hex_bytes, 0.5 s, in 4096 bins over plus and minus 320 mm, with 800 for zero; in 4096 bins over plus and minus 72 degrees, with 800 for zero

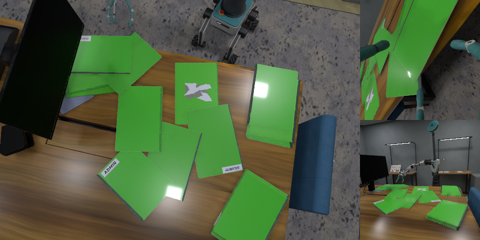R -350 1354 921, -14 46 -88, 7 89 45, 127, tips 0 -69 199, 60 35 199, -61 35 199. Base. Camera 1418, 1 97 25, 100 -1 0

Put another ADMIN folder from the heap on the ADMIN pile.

8958AF8F98E17E27F17138008638007A77CC8008587CD800800800800
